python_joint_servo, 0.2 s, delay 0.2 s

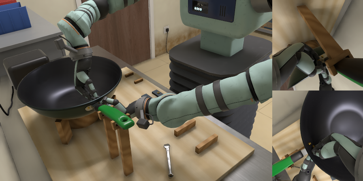R joints 72 36 -56 76 107 -83 153, 577 -18 1018, 1 89 -46, 26 -45 -86, 0, tips 11 40 103, 18 41 105, 3 40 104. L joints 71 43 -91 84 -110 -21 28, 577 -3 1005, 49 -75 44, -9 46 88, 1, tips 15 -29 91, 16 -48 92, 5 -36 62. Torso joints 300. Base. Camera 832 484 1397, -52 -65 -56, -75 66 -7
right.servo_j([1.254, 0.629, -0.975, 1.323, 1.871, -1.445, 2.662])
right.gripper.move(0.000)
right.move_thumb(0.011, 0.040, 0.103)
right.move_index(0.018, 0.041, 0.105)
right.move_middle(0.003, 0.040, 0.104)
left.servo_j([1.238, 0.758, -1.590, 1.469, -1.921, -0.368, 0.489])
left.gripper.move(0.001)
left.move_thumb(0.015, -0.029, 0.091)
left.move_index(0.016, -0.048, 0.092)
left.move_middle(0.005, -0.036, 0.062)
torso.move(0.300)
base.move(0.000, 0.000, 0.000)

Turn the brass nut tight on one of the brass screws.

right.servo_j([1.255, 0.624, -0.977, 1.319, 1.869, -1.444, 2.662])
right.move_thumb(0.014, 0.051, 0.098)
right.move_index(0.016, 0.032, 0.101)
right.move_middle(0.004, 0.038, 0.103)
left.servo_j([1.069, 0.710, -1.395, 1.443, -1.894, -0.352, 0.111])
left.gripper.move(0.000)
left.move_thumb(0.015, -0.032, 0.088)
left.move_index(0.016, -0.043, 0.090)
left.move_middle(0.005, -0.036, 0.060)
